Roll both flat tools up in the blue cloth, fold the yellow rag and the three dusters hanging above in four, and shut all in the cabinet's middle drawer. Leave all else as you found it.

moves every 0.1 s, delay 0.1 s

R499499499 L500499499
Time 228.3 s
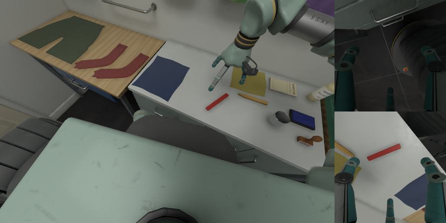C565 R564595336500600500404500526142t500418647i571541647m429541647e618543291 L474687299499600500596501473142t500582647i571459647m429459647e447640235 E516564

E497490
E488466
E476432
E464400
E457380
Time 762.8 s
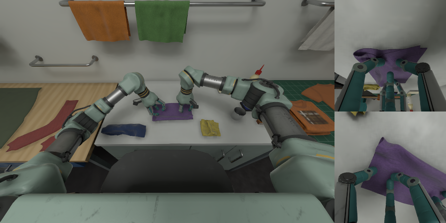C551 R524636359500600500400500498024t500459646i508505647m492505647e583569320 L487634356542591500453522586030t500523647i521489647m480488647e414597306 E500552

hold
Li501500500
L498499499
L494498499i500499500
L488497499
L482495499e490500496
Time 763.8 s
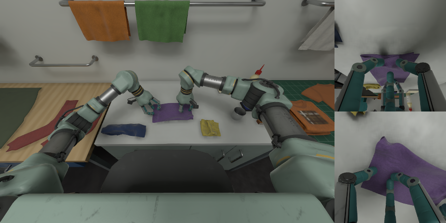C551 R524635359500600500400500498024t500459646i508505647m492505647e583569320 L479629356542591501453521586030t500523647i520488647m480488647e408594305 E500552

L475470497504500504500
L475472497504499505500
L475471497505499505500
L475472496505499506500
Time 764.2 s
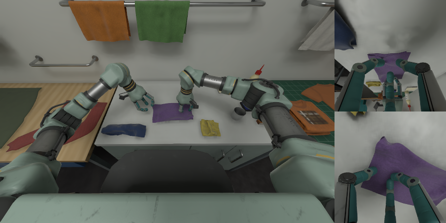C551 R523637360500600500400500499024t500459646i508505647m492505647e581571321 L468622357538592505452515586030t500523647i520488647m480488647e399589306 E500552

L475472495505499506500
L475472494505499506500
L475473494505499505500
L475472493505499505500
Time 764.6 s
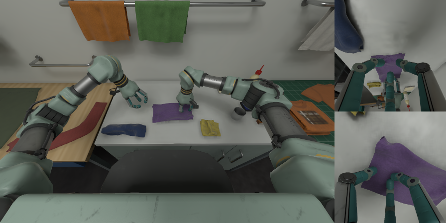C551 R523637360500600500400500499024t500459646i508505647m492505647e581571321 L461615356533594510450508586030t500523647i520488647m480488647e393584305 E500552

L475473493505499505500
L474472492505499505500
L474473492505499506500
L474473491504499506500e484481492
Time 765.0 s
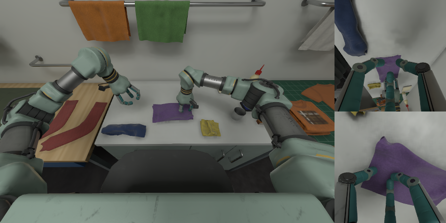C551 R523637360500600500400500499024t500459646i508505647m492505647e581571321 L451605354527595517449499586030t500523647i520488647m480488647e385575302 E500552

L475473491504499506500e486484492
L476474490504499505500e486483491
L477476491505499505500
L479478491504499504500
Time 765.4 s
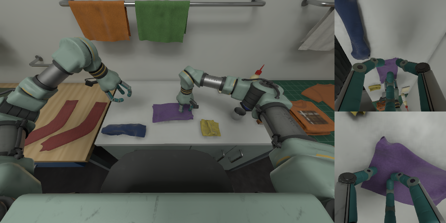C551 R524636359500600500400500498024t500459646i508505647m492505647e583569320 L445595350521595522448491585030t500523647i520488647m480488647e382567296 E500552

L483482492503499504500
L488486494502499503500
L493491496502500502500
hold
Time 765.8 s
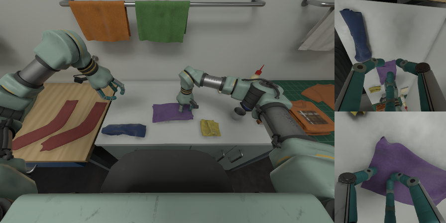C551 R523637360500600500400500499024t500459646i508505647m492505647e581571321 L438592349517595525448487584030t500523647i520488647m480488647e377565296 E500552

hold
L500498499
hold
hold
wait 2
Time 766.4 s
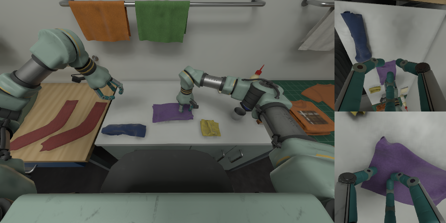C551 R523637360500600500400500499024t500459646i508505647m492504647e581571321 L437592349517595526448486584030t500523647i520488647m480488647e376565295 E500552

hold
R501502498
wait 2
Rt500504501
hold
Rt500504501
Rt500505500
Rt500505500
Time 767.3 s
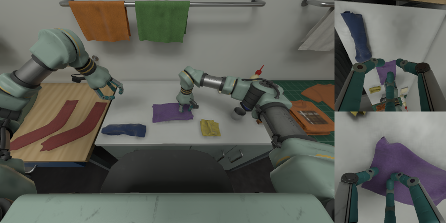C551 R523637360500600500400500499022t500462647i508505647m492505647e581571321 L437592349517595526448486584030t500523647i520488647m480488647e376565295 E500552

Rt500505500
Rt500505500
Rt500505500
Rt500505500
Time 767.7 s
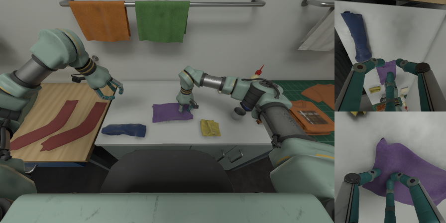C551 R523637360500600500400500499018t500469647i508505647m492505647e581571321 L437592349517595526448486584030t500523647i520488647m480488647e376565295 E500552

Rt500505500
hold
hold
hold
Rt500502501
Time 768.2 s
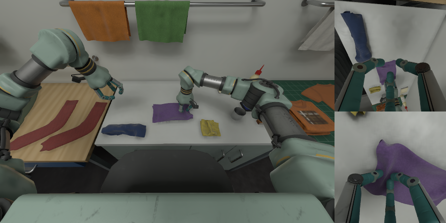C551 R523637360500600500400500499014t500474647i508505647m492505647e581571321 L437592349517595526448486584030t500523647i520488647m480488647e376565295 E500552

Rt500503501
Rt500503501
Rt500503501
Rt500503501
Rt500503501
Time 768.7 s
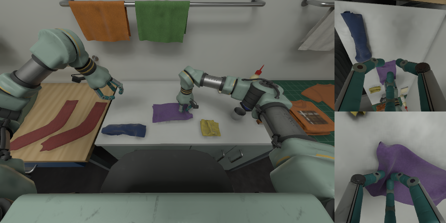C551 R523637360500600500400500499011t500479647i508505647m492505647e581571321 L437592349517595526448486584030t500523647i520488647m480488647e376565295 E500552

Rt500503500
Rt500503500
Rt500503500
Rt500504500
hold
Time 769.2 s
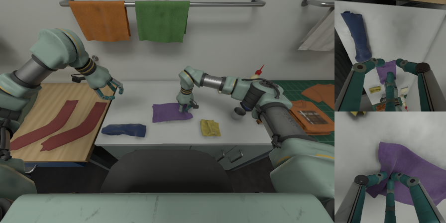C551 R523637360500600500400500499008t500484647i508505647m492505647e581571321 L437592349517595526448486584030t500523647i520488647m480488647e376565295 E500552

Rt500504500
Rt500504500
Rt500505499
Rt500506499
Rt500501500i495496500m504495500
hold
Rt500500499i495495499m505494499
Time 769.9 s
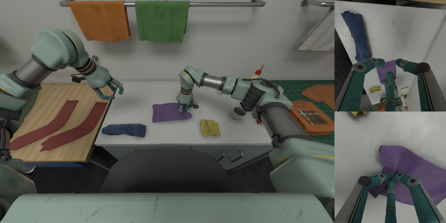C551 R523637360500600500400500499006t500487647i507506648m493507648e581571321 L437592349517595526448486584030t500523647i520488647m480488647e376565295 E500552

Rt500503499i497496498m503496498
Rt500510496i490493493m510493493
Rt500516492i482489487m518489487
Rt500520490i478486483m522486483
